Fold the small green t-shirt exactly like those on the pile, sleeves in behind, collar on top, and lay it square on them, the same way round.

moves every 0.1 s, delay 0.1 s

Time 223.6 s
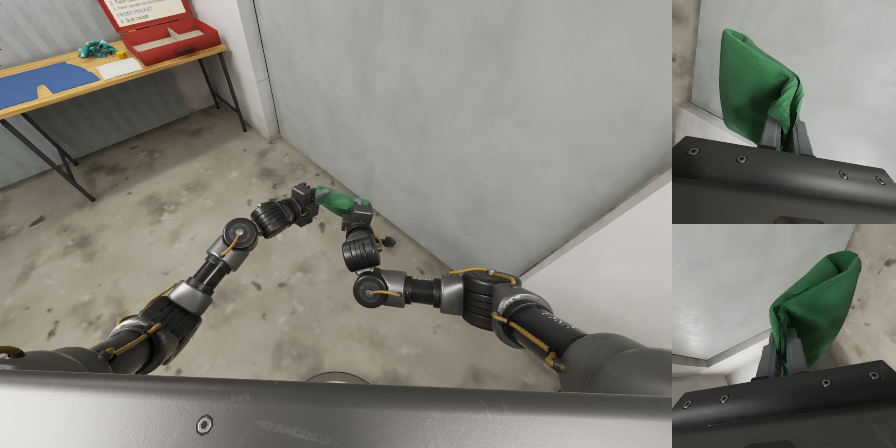C553 R514642378501532595486594469008e574620301 L491643388562533572514406531009e416629286 E502554

B442501489
B436501490
B432502491
B430502492
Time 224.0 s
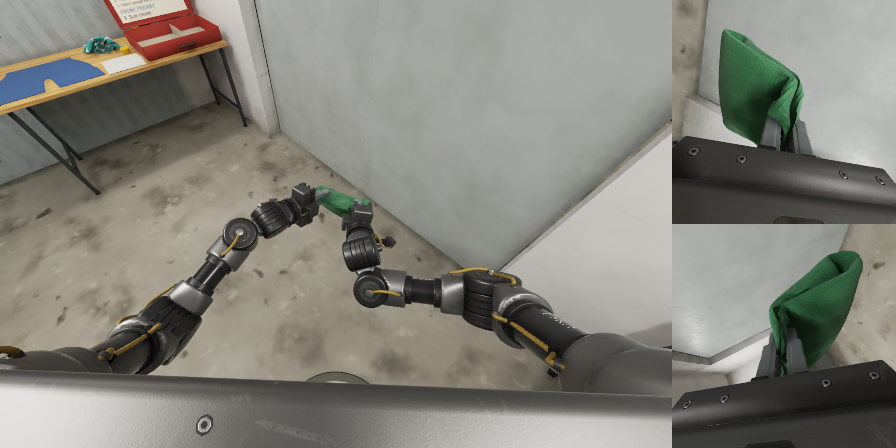C553 R513642378501532595486594469008e574620302 L491643388562533572514406531009e415629287 E502554

B427502494
B428502496
L500499499 B431502497
B435502498
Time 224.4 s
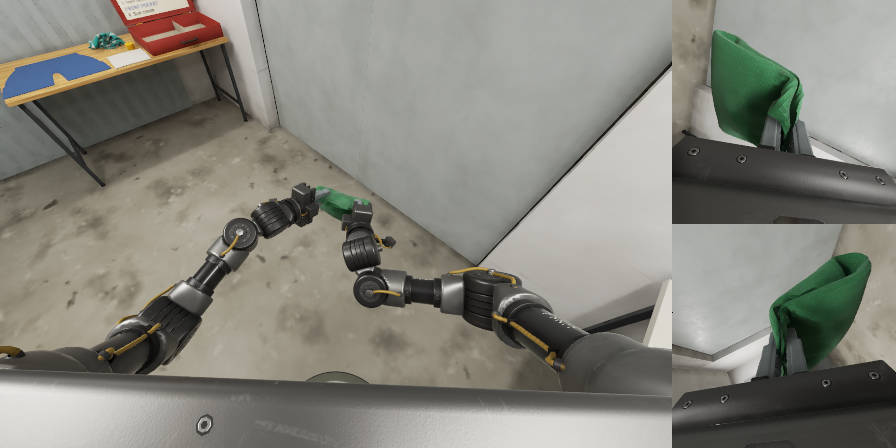C553 R514642379501532595486594469008e574620303 L491642388562533572514406531009e415629289 E502554

B438502500
B445502501
R500501501 B451502502
B461502503
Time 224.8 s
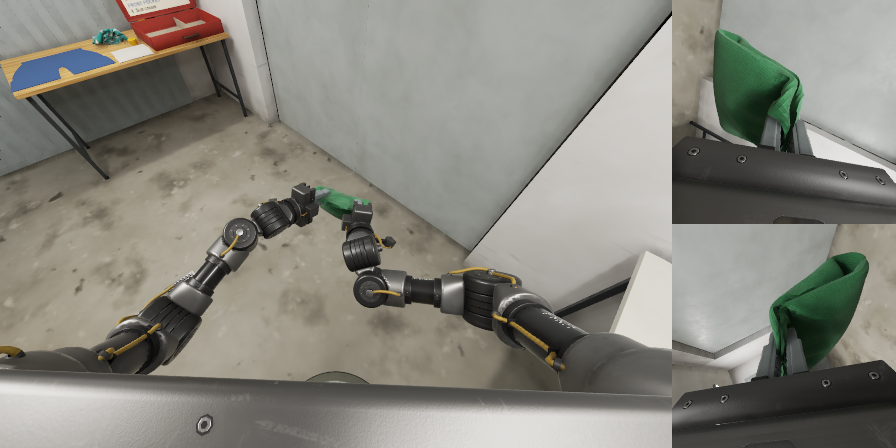C553 R514642379501532595486594469008e574620302 L491642388562533572514406531009e416629288 E502554

B469501504
B479501505
B489501503
hold
